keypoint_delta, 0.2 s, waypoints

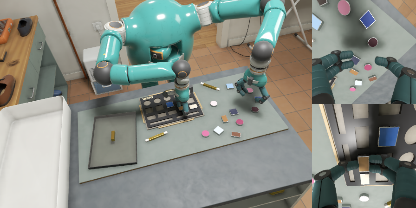R 36 855 734, 1 100 0, -23 1 97, 18, tips 0 -18 129, 12 17 130, -12 17 130. L 317 789 719, 0 100 0, 68 0 -74, 42, tips 0 30 130, 12 -28 130, -12 -28 130. Base. Camera 877, -7 74 67, 100 10 0

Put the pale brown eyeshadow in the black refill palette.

R500500500499500504501500496t500499501i500501500m500501500 L496502496503500497497500503t500500500i500500501m500500500 B500500500
